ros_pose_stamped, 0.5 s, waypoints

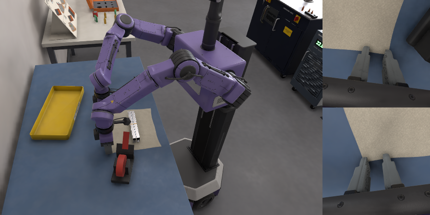R 540 -72 13, 0 0 -100, 26 97 0, 26. L 593 126 13, 0 0 -100, 26 97 0, 26. Base. Camera 727 767 844, -37 -63 -68, -88 47 5
right_pose: {position: {x: 0.5400, y: -0.0718, z: 0.0134}, orientation: {x: -0.130, y: -0.991, z: 0.000, w: 0.000}}
right_gripper: {position: 0.0258}
left_pose: {position: {x: 0.5929, y: 0.1258, z: 0.0133}, orientation: {x: -0.129, y: -0.992, z: 0.000, w: 0.000}}
left_gripper: {position: 0.0263}
base: {forward: 0.0000, left: 0.0000, turn_left: 0.000}

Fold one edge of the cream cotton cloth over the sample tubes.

right_pose: {position: {x: 0.5420, y: -0.0659, z: 0.0121}, orientation: {x: -0.130, y: -0.992, z: 0.000, w: 0.000}}
right_gripper: {position: 0.0158}
left_pose: {position: {x: 0.5918, y: 0.1194, z: 0.0111}, orientation: {x: -0.129, y: -0.992, z: 0.000, w: 0.000}}
left_gripper: {position: 0.0124}
